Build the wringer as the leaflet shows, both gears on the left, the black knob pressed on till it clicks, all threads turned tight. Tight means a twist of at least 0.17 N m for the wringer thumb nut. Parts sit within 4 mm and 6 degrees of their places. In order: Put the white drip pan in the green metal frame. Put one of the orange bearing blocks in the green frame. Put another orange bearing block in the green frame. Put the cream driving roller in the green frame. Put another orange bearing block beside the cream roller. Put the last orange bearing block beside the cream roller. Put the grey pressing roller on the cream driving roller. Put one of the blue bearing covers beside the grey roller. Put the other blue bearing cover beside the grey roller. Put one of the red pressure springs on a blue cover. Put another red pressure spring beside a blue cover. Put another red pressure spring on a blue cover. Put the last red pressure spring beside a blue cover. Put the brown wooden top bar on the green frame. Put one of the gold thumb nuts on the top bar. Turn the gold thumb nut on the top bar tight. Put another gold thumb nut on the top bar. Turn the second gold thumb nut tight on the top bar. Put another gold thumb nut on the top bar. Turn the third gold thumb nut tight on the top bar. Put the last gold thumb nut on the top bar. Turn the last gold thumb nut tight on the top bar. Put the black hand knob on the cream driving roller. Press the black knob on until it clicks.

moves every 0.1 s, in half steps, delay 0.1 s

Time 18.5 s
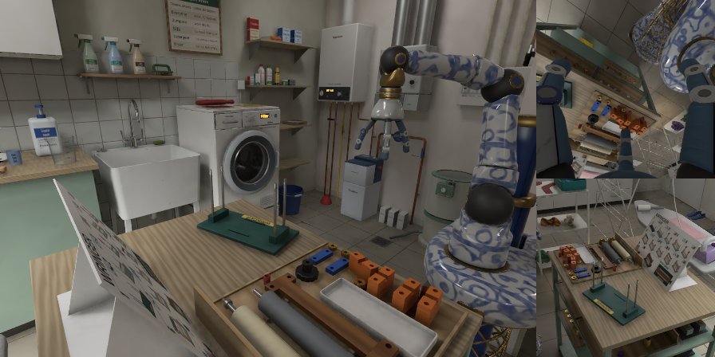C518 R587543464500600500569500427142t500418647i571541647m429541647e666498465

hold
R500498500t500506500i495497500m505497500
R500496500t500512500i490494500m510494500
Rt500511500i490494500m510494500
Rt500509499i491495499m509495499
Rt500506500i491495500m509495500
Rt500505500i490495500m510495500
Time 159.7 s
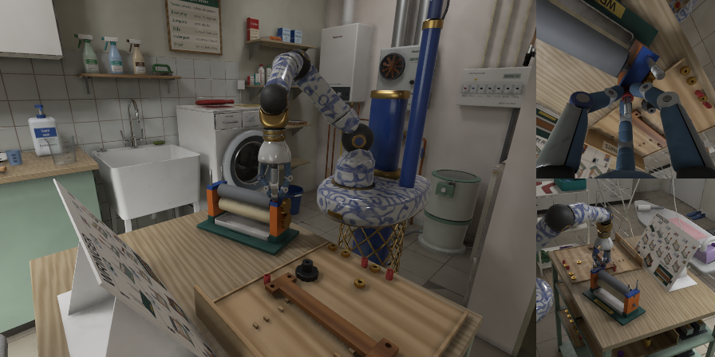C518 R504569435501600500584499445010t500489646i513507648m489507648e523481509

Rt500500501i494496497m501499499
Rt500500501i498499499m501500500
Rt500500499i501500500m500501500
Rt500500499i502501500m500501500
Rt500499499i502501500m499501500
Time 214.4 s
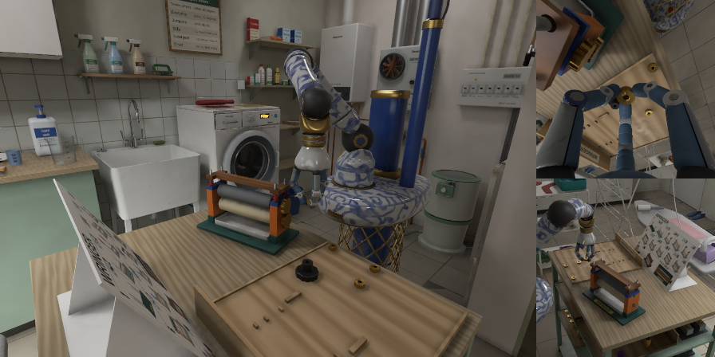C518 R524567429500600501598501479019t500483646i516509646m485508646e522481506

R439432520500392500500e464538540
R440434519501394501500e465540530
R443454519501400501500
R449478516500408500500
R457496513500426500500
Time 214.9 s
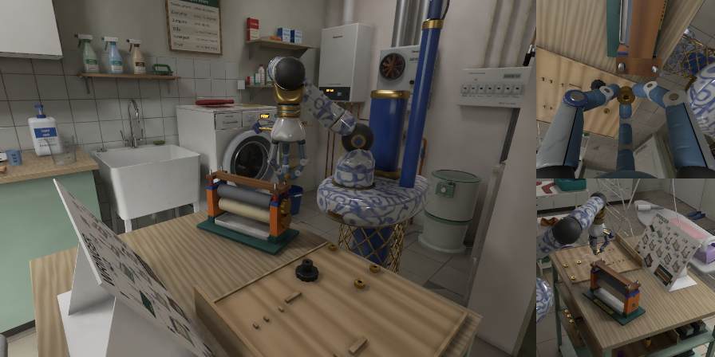C518 R509553434499600501575500566019t500483646i516509646m485508646e513492514

R467506509500444500500
R483506505501468501500
hold
hold
hold
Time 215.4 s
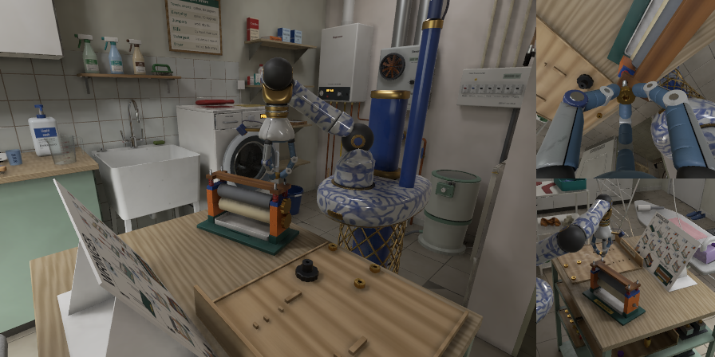C518 R505554435499600501555500584019t500483646i516509646m485508646e510496515

R499500499
R499504499500500497500
R499508499500500494500
R499510499499500496500
R499510499
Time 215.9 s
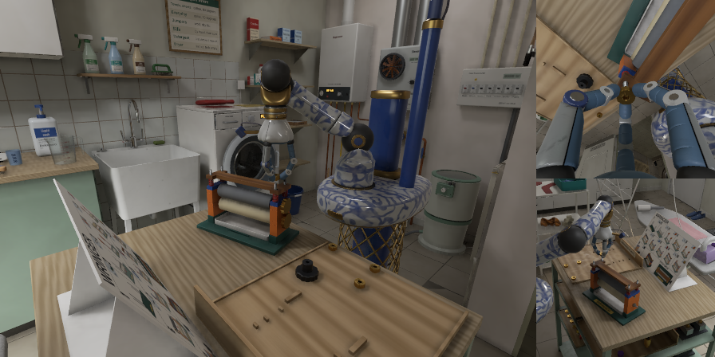C518 R504555435501600501555498584019t500483646i516509646m485508646e509497515

R500512500499500499500
R500512500
R500510500
R500510500
R500510500
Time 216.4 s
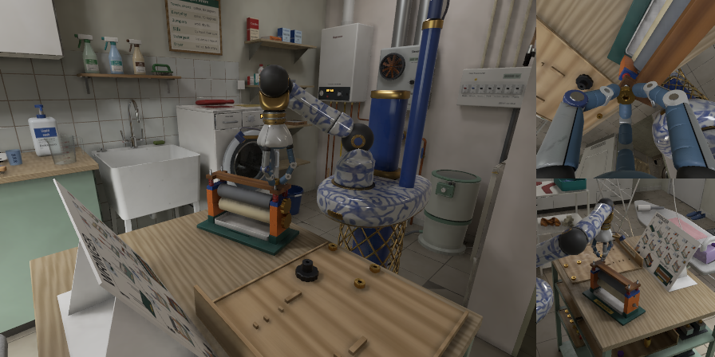C518 R504559435502600501555498584019t500483646i516509646m485508646e508499515

R500510500
R500510500
hold
hold
R503500500500520503500e504494501
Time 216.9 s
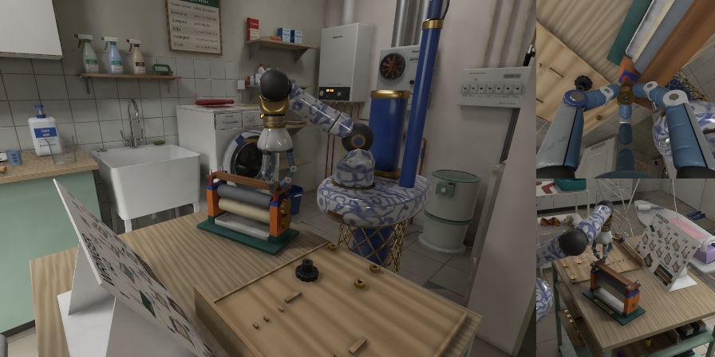C518 R504560435502600500555498584019t500484646i516509646m485509646e508499515

R504500501501544507500t500511495i486490492m514490491
R504500501501576504500t500512495m515490491
R503500500501602501500i485491492m514490492e527460496
R500500500500616500500t500513494
R500500500500620500500
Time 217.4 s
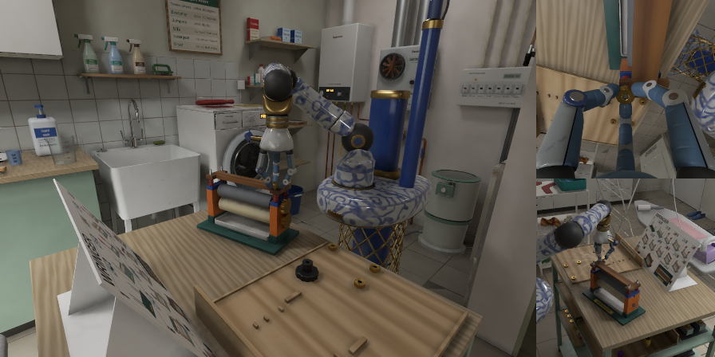C518 R505560435499600501597501525019t500483647i516508646m486508646e514490515

R500500500500620500500e536456488
R500500500500620500500
R500500500500618500500
R500500500500618500500e539464482
R500500500500618500500
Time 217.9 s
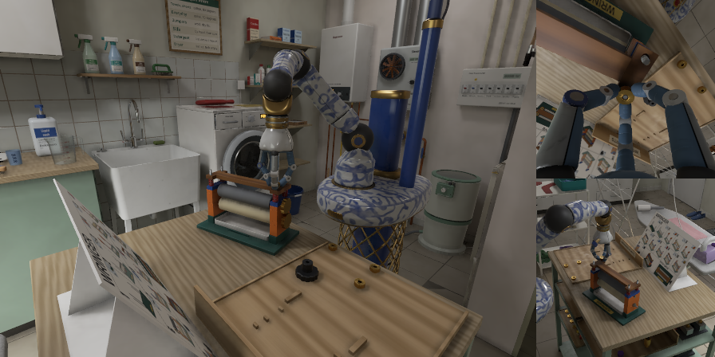C518 R504560435499600501565502424019t500483646i516508646m485508646e525479510

R500500500500618500500
R500500500500620500500
R500500500500620500500e537474481
R499500501500618500500i485492492m513490492
R499500501500618500500
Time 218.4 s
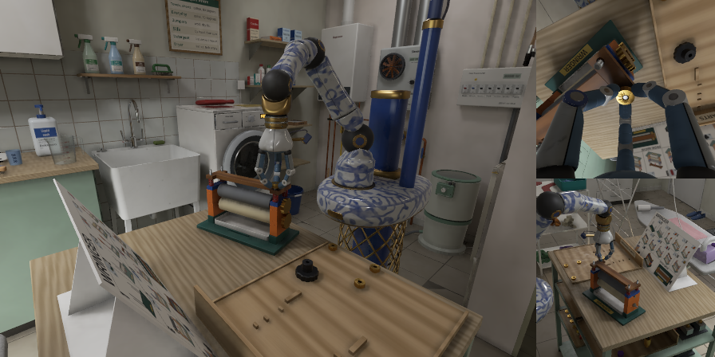C518 R504560435500600501461501408019t500483646i516508646m485508646e535471504

R500500500499618501500e534482481
R501500501499618501500
R500500503500618500500
R500500500500618500500
R500500500500618500500e520492486
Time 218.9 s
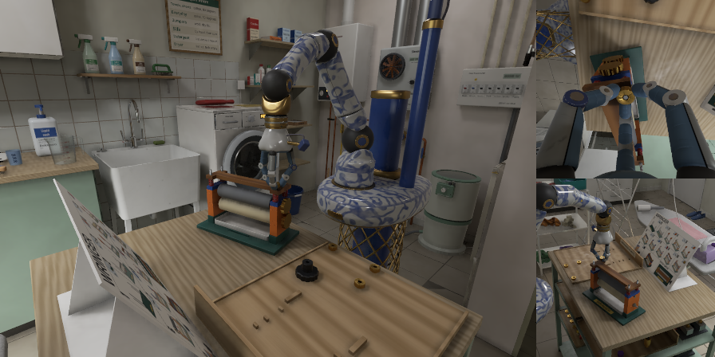C518 R504560435500600501400500492019t500483646i516508646m485508646e544467499

R501498501500620500500
R501500501500620500500
R501500501500618500500
R501498501500618500500e514494489
R501500501501618501500
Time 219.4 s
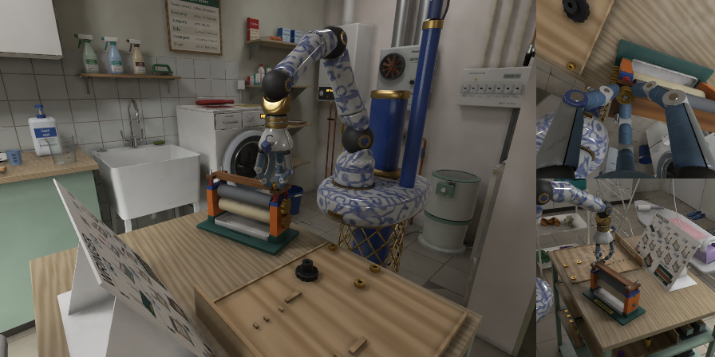C518 R504560435500600500448500586019t500483646i516508646m485508646e549465495

R501500501501620501500
R503498500500616500500m512489492
R501500501500590500500
R501500501500562500500
R501498501500534500500
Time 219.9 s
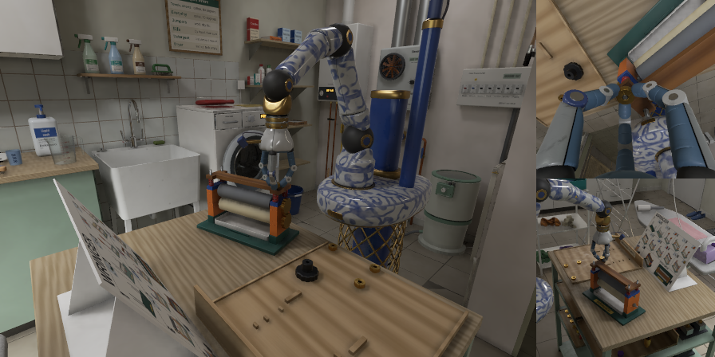C518 R504560435499600500535501594019t500483646i516508646m485507646e552464492

hold
hold
Rt501511495i489494494m510492494
R500496500500494500500t500504498i496498498m503497498
R500496500500482500500t500499500i501500500m499500500e493502507
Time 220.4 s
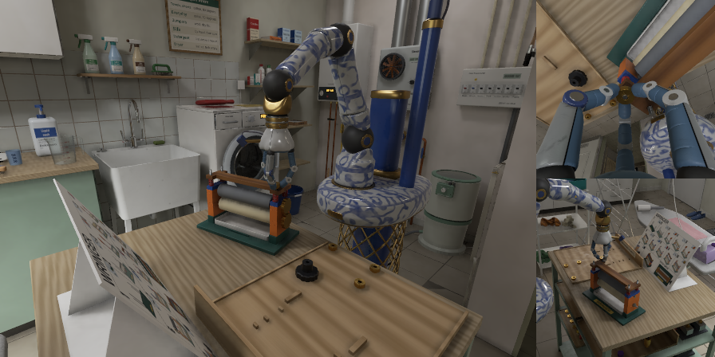C518 R504560435499600500537501593020t500482647i516509646m484508646e553464492

R501498501500466500500t500499500i501500500m499501500
R501498501500434500500t500498500i501500500m499501500
R500498500500402500500t500498500i502501500m498501500
R499500501500388500500t500495499i505503500m495503500
R499500501500386500500i505503500m495504500
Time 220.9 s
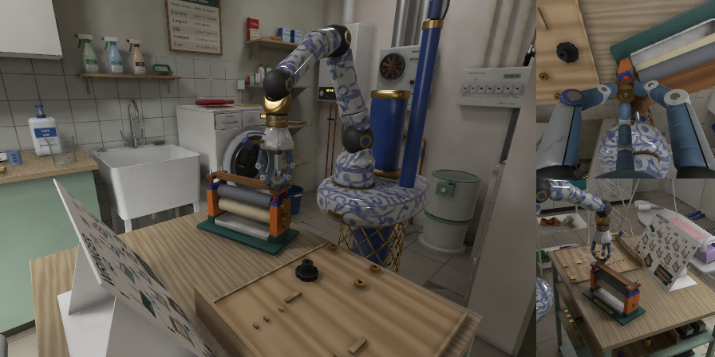C518 R504560436499600500472500596026t500478647i519510646m482509646e550465494

R500500500500386500500i503502500e483506514
R499500499500384500500t500499500
R497500500500384500500
R499500499500386500500i500501500
R500498500500386500500e477508517
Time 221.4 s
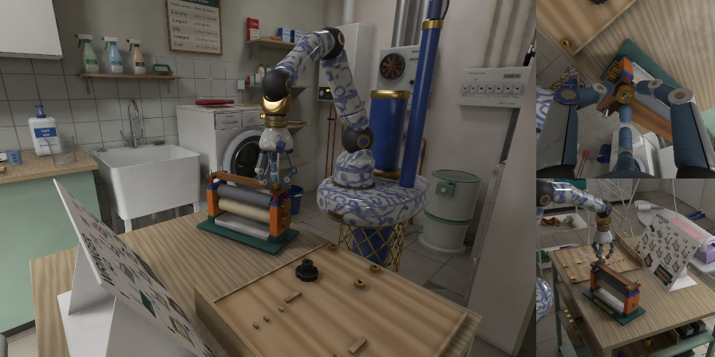C518 R504560435500600500402499521034t500475646i522512646m478512646e546466497

R500498500500386500500
R499500499500386500500
R500500497500386500500e470514518
R500500500500386500500
R500500500500386500500
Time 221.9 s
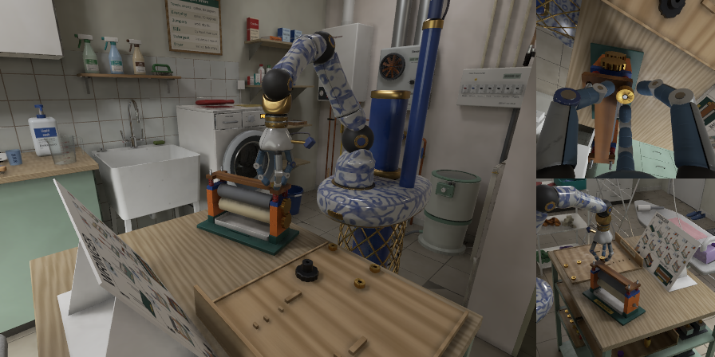C518 R504560435499600501434500425034t500475646i522513646m478512646e539469503

R501500499501386499500e463520522
R501500499501386499500
R500500500500384500500
R500500500500386500500e461530523
R500500500500386500500
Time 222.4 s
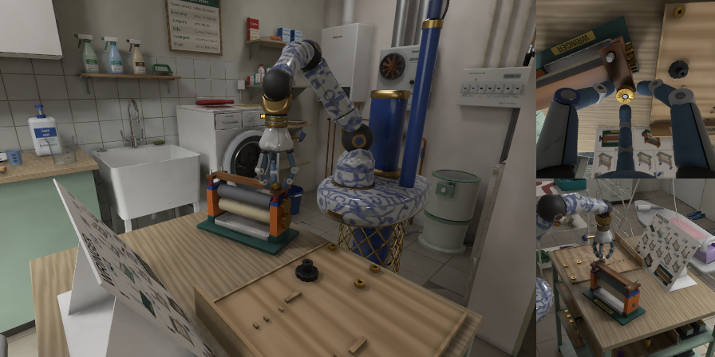C518 R504560435499600501534501406034t500475646i522513646m478512646e529475508

R500502500500386500500
R503500500500386500500e457538519
R503500500500386500500
R500500500500386500500
R501500501500384500500
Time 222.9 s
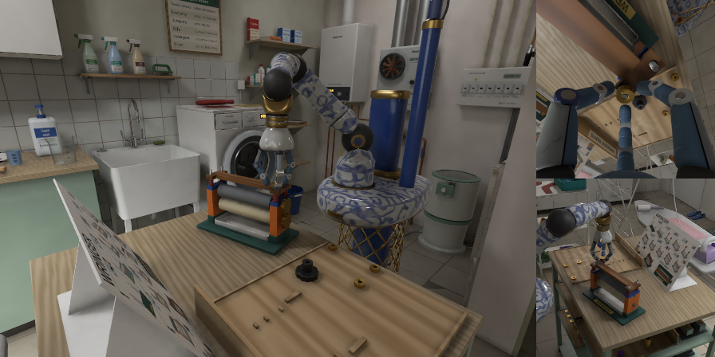C518 R504560435499600501599501484034t500475646i522513646m478512646e518485514

R501500501500384500500e462546509
R501502501500386500500
R500502500500386500500
R501500501500386500500e469546502
R501500501500384500500
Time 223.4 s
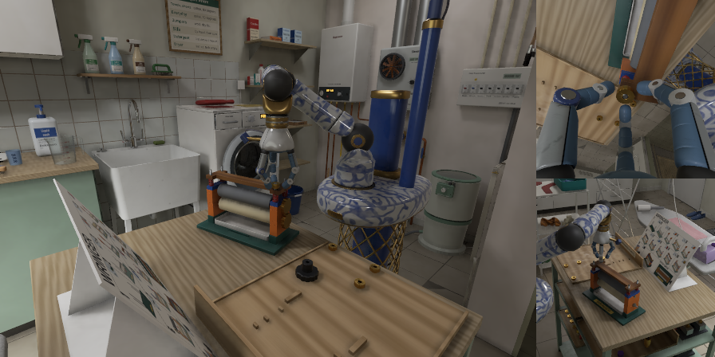C518 R505560435499600500561500579034t500475646i522513646m478512646e509498516

R499500501500392500500
R500500500501432501500
hold
R500500500500496500500
hold
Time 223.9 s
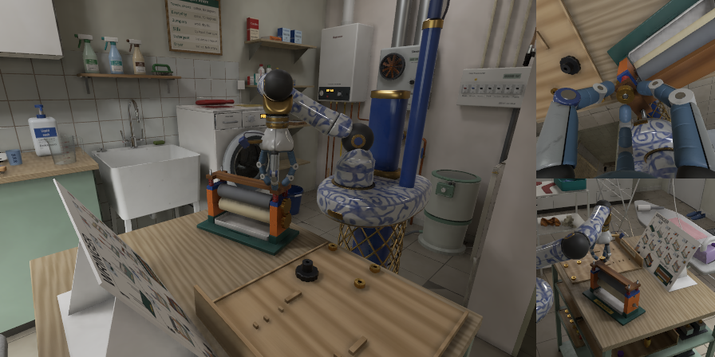C518 R505560435499600501514500599034t500475646i522513646m478512646e506503516

hold
R501498499500502500500t500502500i498499500m502499500
R503498500500504500500t500504500i497498500m504498500
R500498500500508500500t500504500
R500500500500512500500t500504500i497498500m504498500
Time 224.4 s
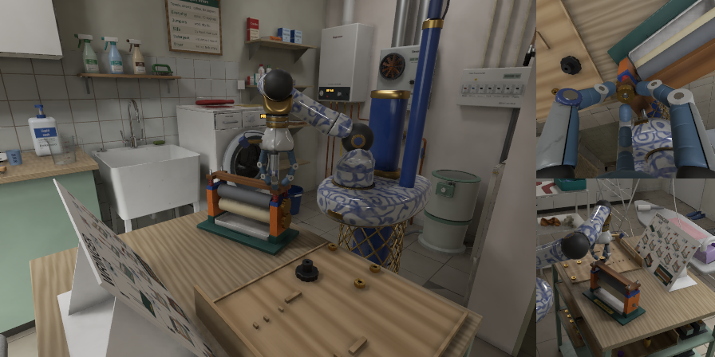C518 R505560435499600500517500599028t500478646i520511646m481511646e506502516

R500500500500528500500t500504500i497498500m504498500e503496500
R500500500500548500500t500504500i497498500m504498500
R500500500500578500500t500499500i496498500m504498500
R500500500500604500500i501500500m504498500e524460499
R500500500500616500500t500503499i497499499m503498499
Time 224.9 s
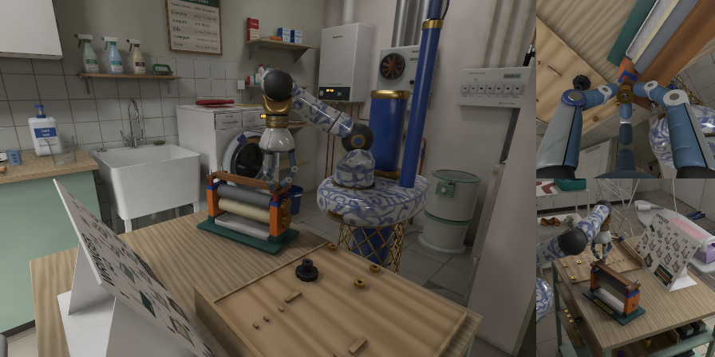C518 R505560435499600501568500574022t500479647i517509647m485510647e510496515

R500498500500618500500t500509497i491495496m509494495
R500498500500618500500t500514494i485492492m514491491e534456492
R500498500500618500500t500514494i484491491m515490490
R499498499500620500500i485492492m514490491
R500498500500618500500e537460484
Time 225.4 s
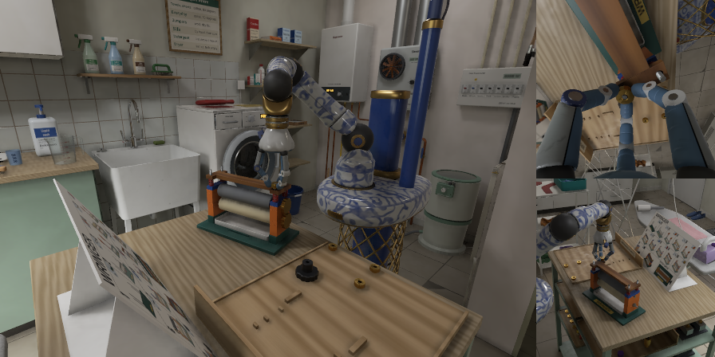C518 R505561435499600501596501473018t500482646i516508646m487509646e520484513

R500498500500620500500
R500498500500618500500i485493492
R500498500500618500500e540466481
R499498501500618500500
R499498501500618500500
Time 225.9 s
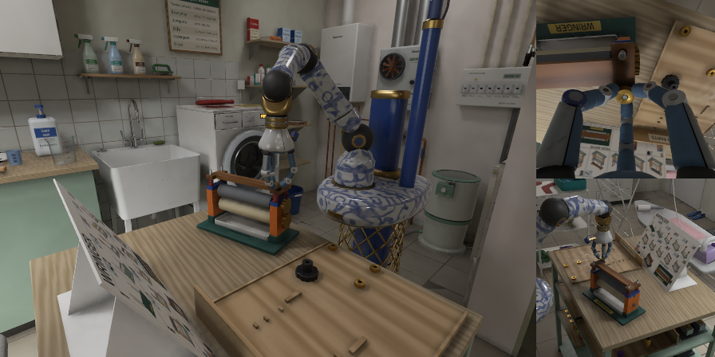C518 R504561435500600501519501402018t500482646i515509646m487510646e530475507

R500498500500620500500m512489492e537474478
R499498501500618500500
R500498503500618500500
R501496501500618500500e533484482
R501496501500618500500
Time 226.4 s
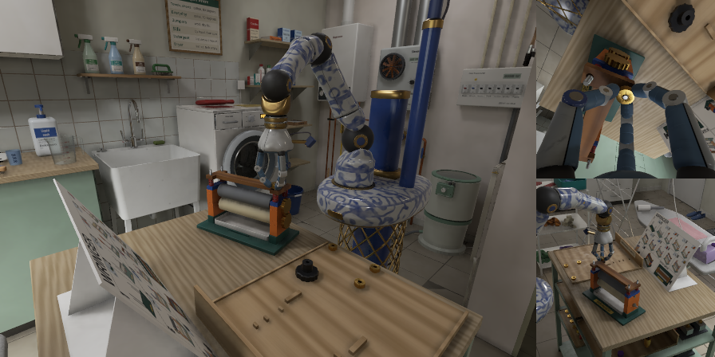C518 R504560435500600501421500439018t500482646i515509646m487510646e540469501

R501498501500618500500
R501498501500618500500
R501498501500620500500e521490488
R501496501501620501500
R501498501501618501500
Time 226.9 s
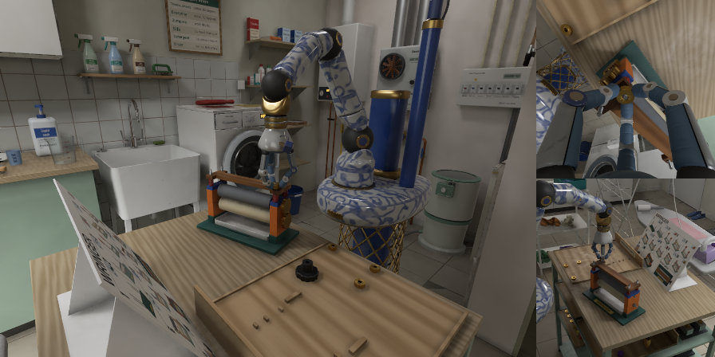C518 R504560435500600500410500543018t500482646i515509646m487510646e546466497

R501498501500618500500
R501496501500618500500
R503498500500620500500m512488492e513496493
R503498500500618500500
R503496500500612500500
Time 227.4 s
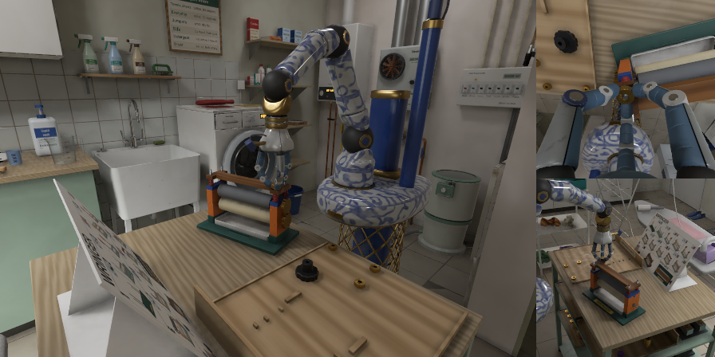C518 R504560435500600500498500600018t500482646i515509646m487509646e551465494

R501498499501584501500
R500498500501550501500
R500496500500522500500
Rt500511495i487494494m510489494
Rt500509496i490495495m507491495
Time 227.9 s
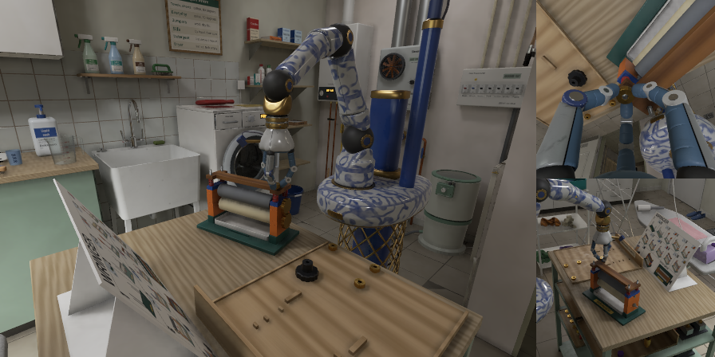C518 R504560435499600500540500592019t500482646i515509646m486509646e552464492

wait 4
R503496500
hold
hold
R503496500500498500500t500505498i495497498m504496498
R501496501500494500500t500501500i499500500m500500501
R501496501500484500500t500499500i501500500m499500500
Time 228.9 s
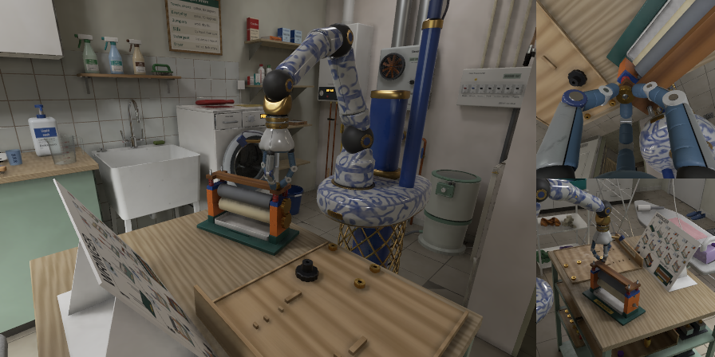C518 R504560435499600500538500593021t500481647i516510646m486509647e552464492

R500498500500468500500t500499500i501501500m499501500
R500498500500434500500t500498499i502501499m498501499
R500498500500404500500t500498499i502501499m497502499e487504512
R499500501500388500500t500495500i505502500m494503500
R499500501500386500500t500496500
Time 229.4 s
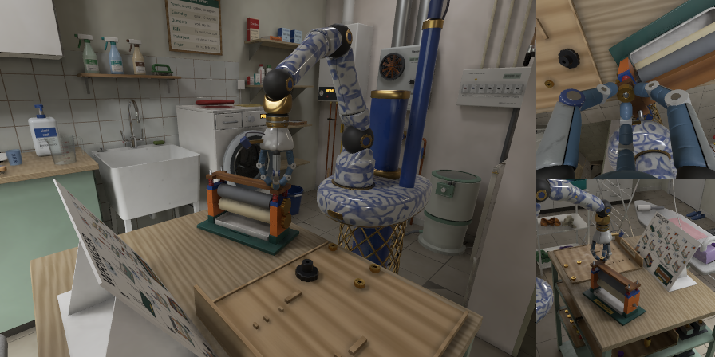C518 R505560435499600500482500598026t500478646i518511646m483511646e550465494

R499500501500386500500
R500500500500386500500
R497500500500386500500e478506515
R497500500500386500500
R499500501500386500500
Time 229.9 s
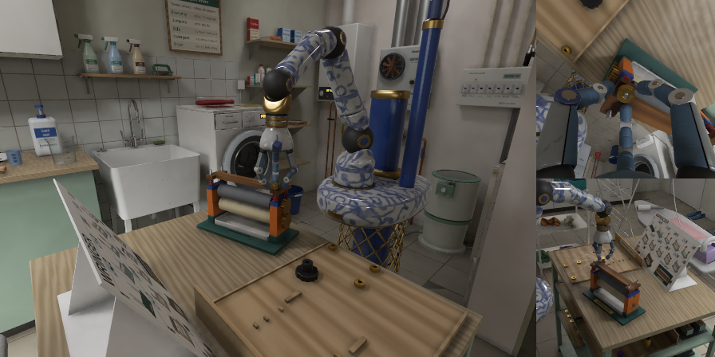C518 R504560435499600500405499532034t500475646i522513646m479513647e546466498

R501500499500384500500e474510516
R500500497501384499500
R499500499500386500500
R500500500500386500500
R501500499500386500500e466518522
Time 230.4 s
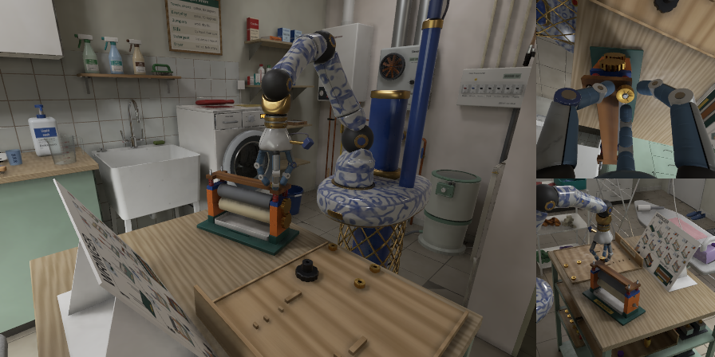C518 R504560435499600501426500432034t500475646i522513646m479513647e539469502

R499500499500386500500
R500500500501386499500
R503498500501386499500e461526523
R501500499500386500500
R500500500500386500500
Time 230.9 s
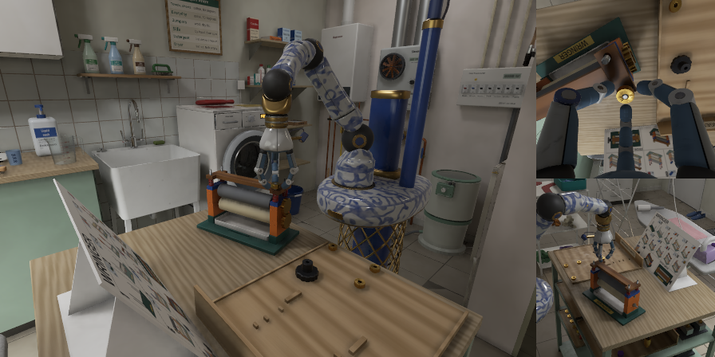C518 R504560435500600501524501403034t500475646i522513646m479513647e529475508

R503500500500386500500e459534520
R501500501500386500500
R500500500500386500500
R500500500500386500500
R501500501500386500500e460546513
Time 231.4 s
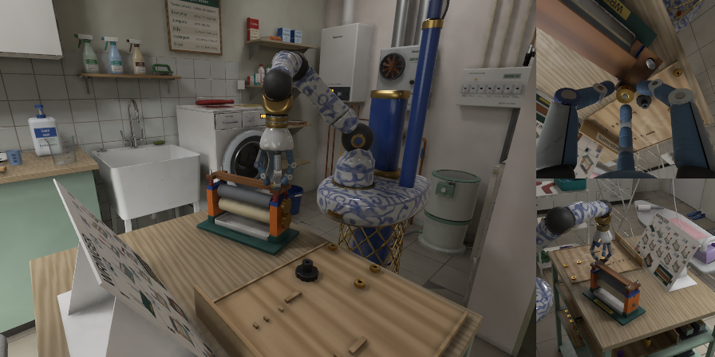C518 R505560435499600501597501474034t500475646i522513646m479513647e519485513

R501502501500386500500
R501502501500386500500
R501500501500384500500
R500500500500384500500e467548504
R500500500500386500500
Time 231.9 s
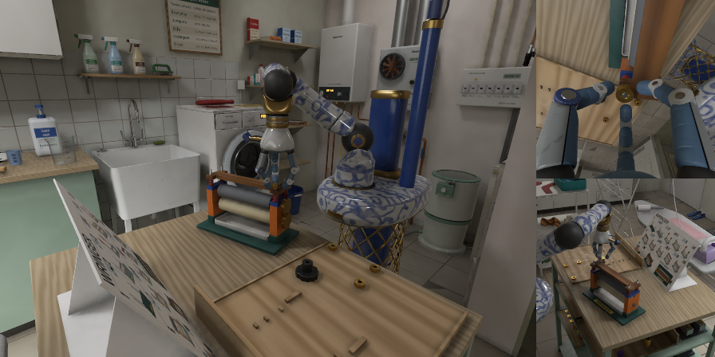C518 R505560435499600500569500572034t500475646i522513646m479513647e509497516

R500500500500394500500
R501500501500434500500
R500500500500474500500
hold
hold
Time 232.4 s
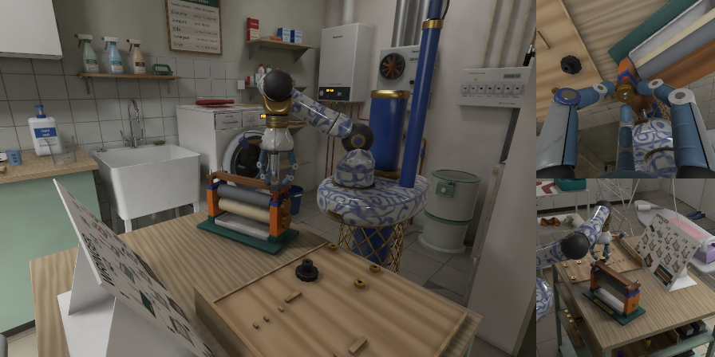C518 R505560435499600500514500599034t500475646i522513646m479513647e506503516

hold
hold
R499500501
R499502501
hold
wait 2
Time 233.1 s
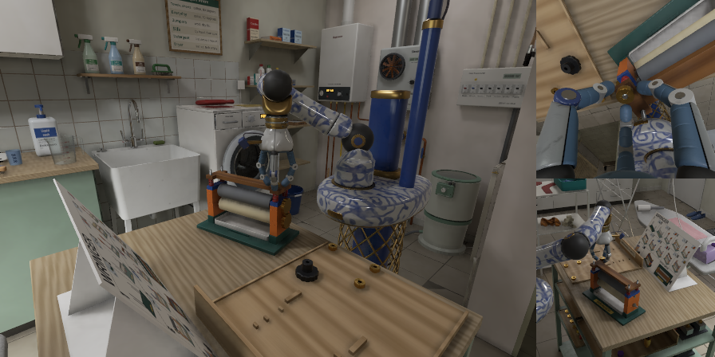C518 R505561435499600500514500599034t500475646i522513646m479513647e506503516

R500500500501502501500t500505500i496498500m505497500
hold
R503498500500506500500t500505500i496498500
R501498501500512500500t500505500i496498500m505497500e499502501
R500500500500528500500t500505500i496498500m505497500
R500500500500548500500t500500499i496498500m505497500
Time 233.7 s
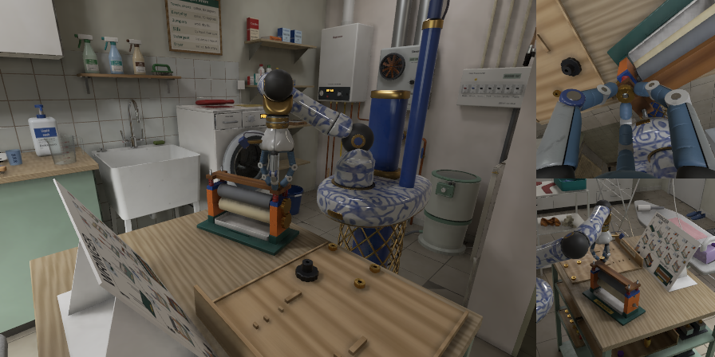C518 R505560435499600501522500598023t500480647i517510647m484510647e507502516

R500500500500578500500i500499500m503498500
R500500500500604500500t500507497i493497496m506496496e524462499
R501500499500616500500t500512496i488493494m511491493
R499500499500618500500t500516494i484491491m515488489
R499498499500620500500e534456492
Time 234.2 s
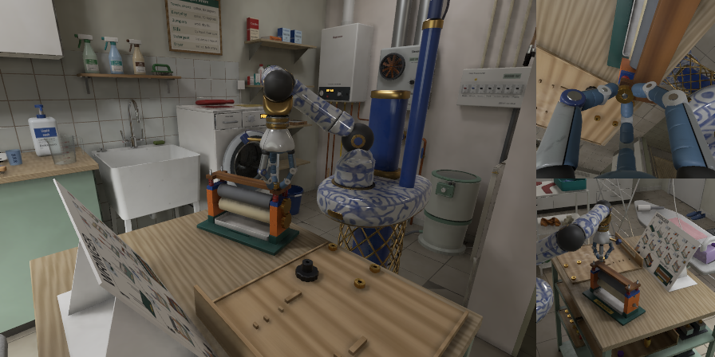C518 R505561435499600501588500548018t500481646i515509646m488510647e514491515

R500498500499618501500i486491492m514487490
R500498500500618500500
R500498500500618500500e537460484
R499498501500618500500
R499498501500618500500
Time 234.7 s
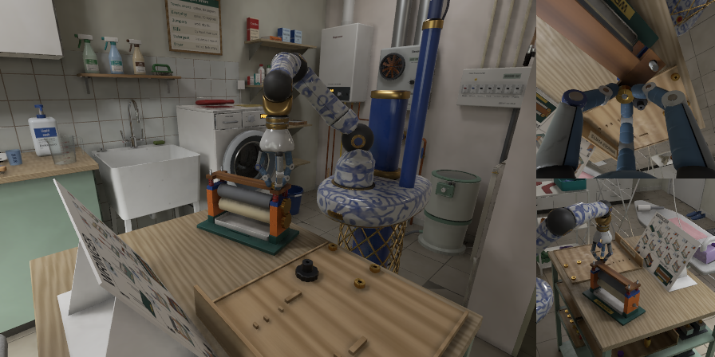C518 R505561435499600501582501443018t500482647i514509646m488509646e524480511

R499498501500620500500e540466478
R499498501500620500500i488490493m514486490
R500498503500618500500
R500498503500618500500e537474478
R500498503500618500500
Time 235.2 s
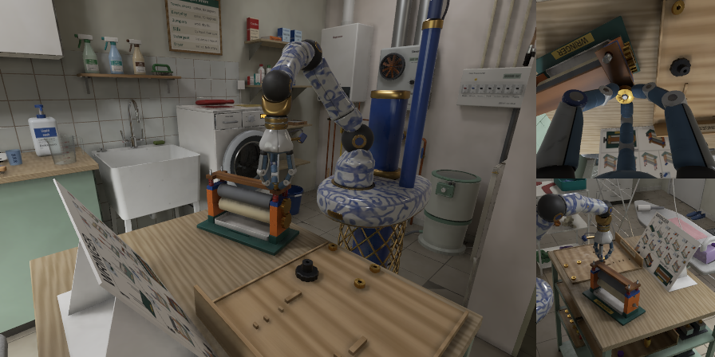C518 R504561435499600501486501401018t500482647i514509646m487509646e535472505

R500498503500618500500
R501498501500618500500e531484481
R501498501500618500500m513485490
R503498503500620500500
R504498501500618500500e526488486
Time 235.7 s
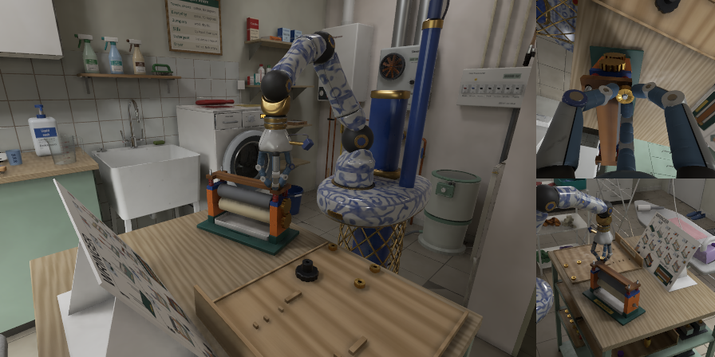C518 R504561435500600501405500468018t500482647i514509646m487509646e543467499

R503498500500618500500
R501498501500618500500
R503498500501618501500
R503498500501618501500e519494490
R503498500499620501500
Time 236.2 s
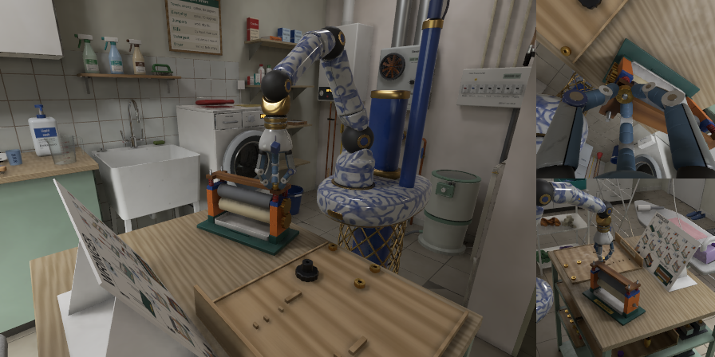C518 R504561436500600500437499577018t500482647i514509646m487509646e548465495

R503498500499618501500
R503498497500618500500
R501498499501614499500
R501498499500582500500
R501498499501548501500i489490493m513485490
